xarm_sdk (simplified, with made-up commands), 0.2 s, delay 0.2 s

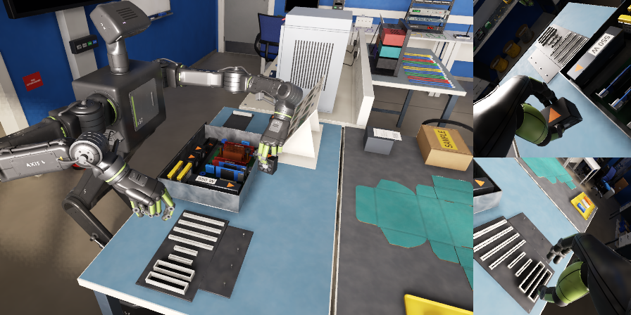R 348 -399 191, 2 0 -100, 96 26 2, 47, tips 15 16 125, 24 78 126, 7 77 126, -10 40 66, -22 39 59. L 560 -5 163, 2 7 -100, 24 97 7, 33, tips 15 -23 124, 24 -71 125, 7 -71 125, -10 -42 56, -22 -42 51. Base. Camera 704 -882 745, -23 80 -56, 95 30 3
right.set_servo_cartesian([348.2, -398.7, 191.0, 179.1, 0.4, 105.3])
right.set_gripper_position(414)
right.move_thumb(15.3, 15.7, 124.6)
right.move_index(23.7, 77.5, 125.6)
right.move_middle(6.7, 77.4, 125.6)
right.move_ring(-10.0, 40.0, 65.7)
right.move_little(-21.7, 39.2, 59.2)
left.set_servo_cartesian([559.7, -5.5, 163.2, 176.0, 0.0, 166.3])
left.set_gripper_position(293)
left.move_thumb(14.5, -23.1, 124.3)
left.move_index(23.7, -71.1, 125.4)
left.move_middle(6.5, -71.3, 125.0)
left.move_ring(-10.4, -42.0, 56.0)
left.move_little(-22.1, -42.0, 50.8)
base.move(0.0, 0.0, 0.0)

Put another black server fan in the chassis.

right.set_servo_cartesian([349.9, -401.0, 189.4, 179.2, 0.3, 105.3])
right.set_gripper_position(416)
right.move_thumb(15.0, 15.7, 124.5)
right.move_index(22.9, 77.2, 125.6)
right.move_middle(6.7, 78.1, 125.7)
right.move_ring(-10.1, 40.1, 65.1)
right.move_little(-21.0, 39.0, 58.4)
left.set_servo_cartesian([562.1, -7.8, 162.1, 175.9, -0.1, 166.3])
left.set_gripper_position(165)
left.move_thumb(16.7, -40.4, 119.8)
left.move_index(22.6, -61.5, 123.4)
left.move_middle(6.1, -62.8, 122.2)
left.move_ring(-10.6, -42.2, 55.9)
left.move_little(-21.6, -42.0, 50.6)
base.move(-15.1, 15.6, 0.0)
